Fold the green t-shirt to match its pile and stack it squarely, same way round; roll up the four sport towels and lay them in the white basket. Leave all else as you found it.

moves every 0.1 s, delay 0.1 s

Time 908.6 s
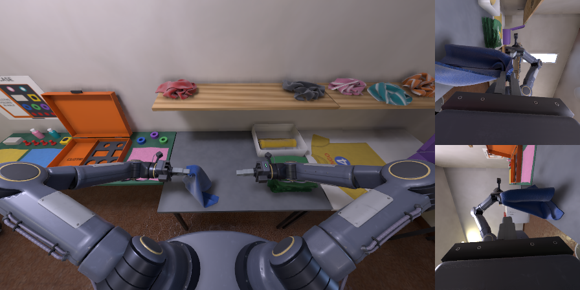C548 R517643334401510502510599508000e613583290 L466643335599510498510401491008e379581289 E500548

hold
hold
hold
hold
hold
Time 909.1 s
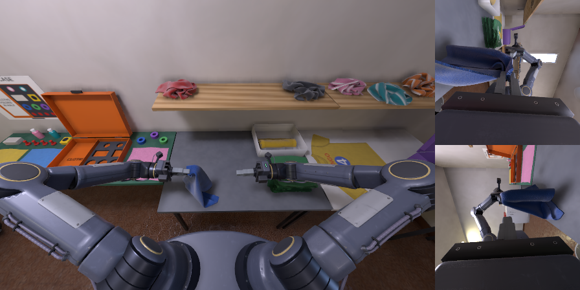C548 R517643334401510502510599508000e613583290 L466643335599510498510401491008e379581289 E500548

hold
hold
hold
hold
hold
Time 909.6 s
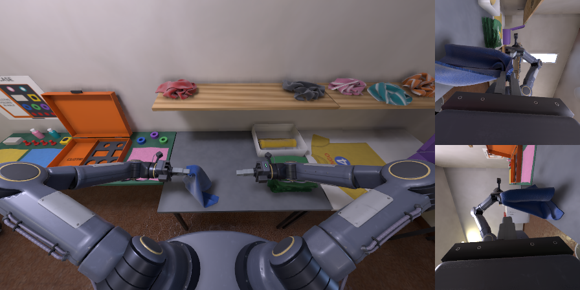C548 R517643334401510502510599508000e613583290 L466643335599510498510401491008e379581289 E500548

hold
hold
hold
hold
R500502500506498499510
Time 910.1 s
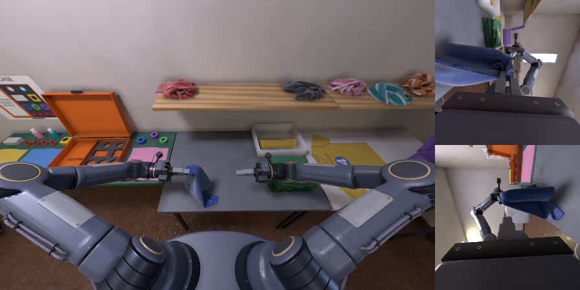C548 R517643334401510502510599508000e613583290 L466643335599510498510401491008e379581289 E500548

R500505502513497498518
R498509503520495496500
R497513504525494495530
R496515505528493494500
R496517505528493494515
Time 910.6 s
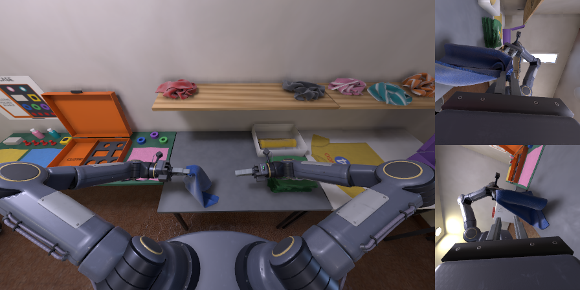C548 R516649336402518497515587547030e613587293 L466643335599510498510401491008e379581289 E500548

R495518505528493495500
R494519506528493495510
R492521506528492494500
R490523506527491493509
R487526506526490493500
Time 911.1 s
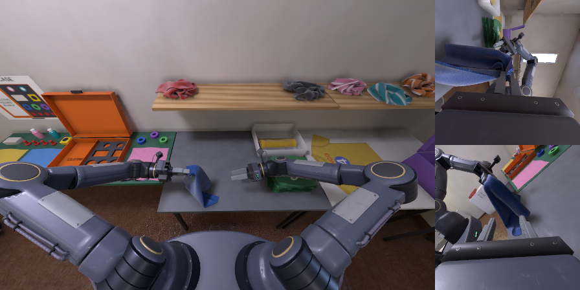C548 R512660340405531496512550586062e613595298 L466643335599510498510401491008e379581289 E500548

R484528507526490493509
R481529506526490494500
R478529504526490494504
R475526502521493494500
R473522500513496495500
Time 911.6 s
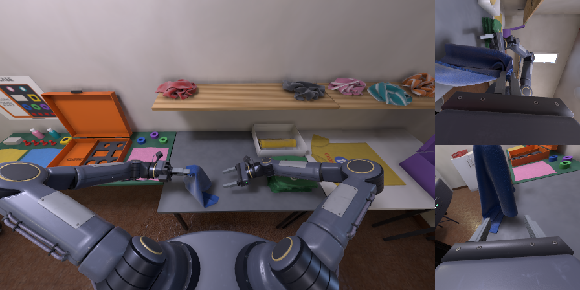C548 R502674343410543496499508600075e609604307 L466643335599510498510401491008e379581289 E500548

R475517499506498497500
R480511499
R489505499
hold
hold
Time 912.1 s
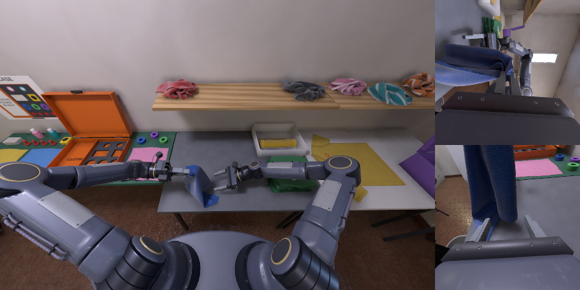C548 R492681343412546497497500600075e602611315 L466643335599510498510401491008e379581289 E500548

hold
hold
R496501499
R491502498
R485504498501500499500
R482505498501500499497
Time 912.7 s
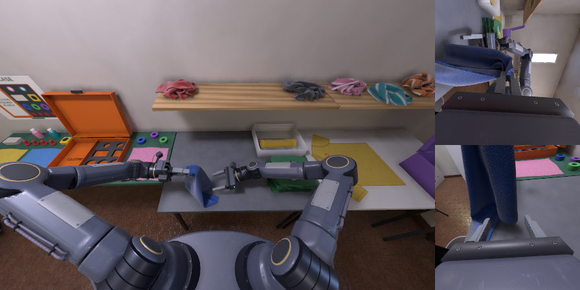C548 R489683343412547497497500600075e600612317 L466643335599510498510401491008e379581289 E500548

R480506498
R480506499500500500497
R483504499
R489503499500500500497
hold
